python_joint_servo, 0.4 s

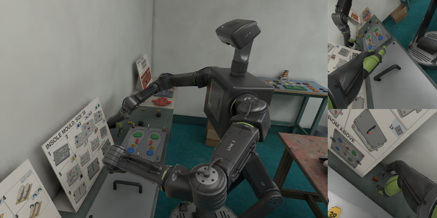R joints 68 42 -86 91 40 -60 64, 577 -203 43, -1 -1 -100, 100 -4 0, 31, tips 15 24 124, 24 70 125, 6 70 125, -10 40 66, -21 39 59. L joints 69 48 -79 85 112 -70 -74, 464 183 82, 0 -1 -100, 21 98 -1, 0, tips 65 -95 79, 23 -80 105, 5 -84 111, -13 -78 106, -31 -68 91. Torso joints 433. Base. Camera 417 799 699, -10 -89 -44, -99 9 5
right.servo_j([1.179, 0.740, -1.493, 1.588, 0.694, -1.044, 1.109])
right.gripper.move(0.031)
right.move_thumb(0.015, 0.024, 0.124)
right.move_index(0.024, 0.070, 0.125)
right.move_middle(0.006, 0.070, 0.125)
right.move_ring(-0.010, 0.040, 0.066)
right.move_little(-0.021, 0.039, 0.059)
left.servo_j([1.201, 0.836, -1.376, 1.490, 1.955, -1.228, -1.288])
left.gripper.move(0.000)
left.move_thumb(0.065, -0.095, 0.079)
left.move_index(0.023, -0.080, 0.105)
left.move_middle(0.005, -0.084, 0.111)
left.move_ring(-0.013, -0.078, 0.106)
left.move_little(-0.031, -0.068, 0.091)
torso.move(0.433)
base.move(0.000, 0.000, 0.000)

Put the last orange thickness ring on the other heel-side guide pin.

right.servo_j([1.151, 0.735, -1.497, 1.576, 0.667, -1.020, 1.118])
right.gripper.move(0.030)
right.move_index(0.023, 0.070, 0.125)
right.move_middle(0.006, 0.068, 0.125)
right.move_ring(-0.010, 0.040, 0.067)
right.move_little(-0.021, 0.039, 0.060)
left.move_thumb(0.065, -0.096, 0.079)
left.move_middle(0.004, -0.085, 0.111)
left.move_little(-0.032, -0.069, 0.091)
